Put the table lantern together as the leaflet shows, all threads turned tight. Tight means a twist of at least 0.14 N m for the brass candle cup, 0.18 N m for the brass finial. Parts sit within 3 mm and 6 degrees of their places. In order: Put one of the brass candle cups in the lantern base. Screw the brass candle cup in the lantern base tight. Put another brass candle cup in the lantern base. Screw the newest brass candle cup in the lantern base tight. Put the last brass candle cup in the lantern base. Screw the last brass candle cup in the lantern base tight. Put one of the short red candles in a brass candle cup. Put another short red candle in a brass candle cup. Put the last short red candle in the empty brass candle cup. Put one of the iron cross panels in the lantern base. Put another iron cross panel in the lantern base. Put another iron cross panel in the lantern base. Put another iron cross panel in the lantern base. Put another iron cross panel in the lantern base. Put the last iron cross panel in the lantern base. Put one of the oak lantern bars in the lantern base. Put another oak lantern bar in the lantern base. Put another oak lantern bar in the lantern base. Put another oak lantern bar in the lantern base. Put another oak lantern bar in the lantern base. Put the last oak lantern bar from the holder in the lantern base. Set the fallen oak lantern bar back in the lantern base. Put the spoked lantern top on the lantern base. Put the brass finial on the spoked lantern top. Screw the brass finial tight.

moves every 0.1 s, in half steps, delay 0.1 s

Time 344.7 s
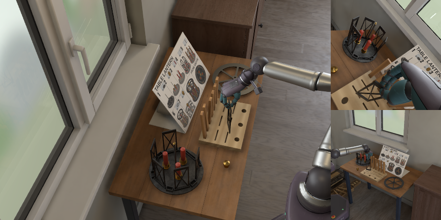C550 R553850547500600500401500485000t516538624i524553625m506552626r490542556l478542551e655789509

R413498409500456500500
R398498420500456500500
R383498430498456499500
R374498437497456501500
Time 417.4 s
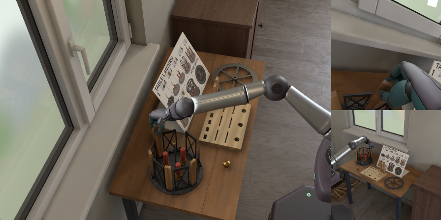C550 R472859523480597485427496568001t515534623i516555626m507545563r490543555l478542550e591794521

R512520490
R508512495
hold
hold
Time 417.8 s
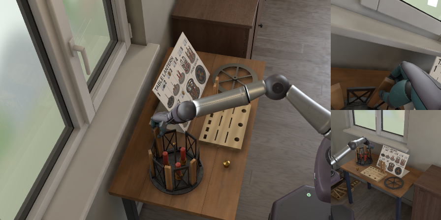C550 R473862522480597485427496568001t515533623i516555626m507545563r490543555l478542550e592793522

Rt500507499i502491497
Rt500502499i500497499
Rt500499500i500501500
Rt500497500i499503500
Rt500495500i499505500
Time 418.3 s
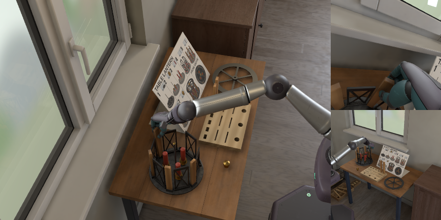C550 R473862522480597485427496568003t515532624i516556626m507545563r490543555l478542550e592793522

Rt500488500i499516499m500501503r500499504l500498504
Rt500492500i499512499m500499504l500499503
Rt500498501m499499508r500498507l501498505
Ri500501500m499499508r500499503l501499502
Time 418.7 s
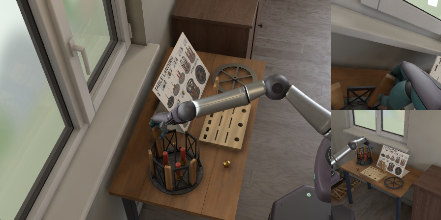C550 R473862522480597485427496568019t515522624i515569625m507545566r490542559l478541553e592793522

R502488501m500500503r500500502l500500502
R502474501m500500502r500500502l500500502
R502446501m500500502e508490501
R505426504r500500502l500500502e514484503
